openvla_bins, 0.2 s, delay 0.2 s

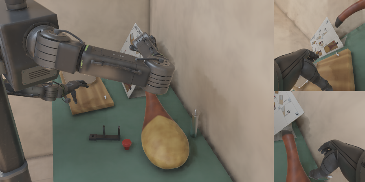R 93 -73 1335, 1 85 53, 76 -36 55, 62, tips 12 2 104, 18 76 105, 3 77 105, -10 77 102, -23 78 90. L -277 15 1535, 31 49 82, -48 82 -31, 81, tips 13 10 103, 18 -89 104, 3 -90 105, -10 -90 102, -24 -88 86. Base. Camera 909, -1 -85 -53

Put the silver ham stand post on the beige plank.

152 146 121 129 153 144 195 128 128 128 128 128 128 128 128 128 128 128 128 128 128 128 128 128 128 128 128 128 255 128 128 128 128 128 128 128 128 128 128 128 128 128 128 128 128 128 128
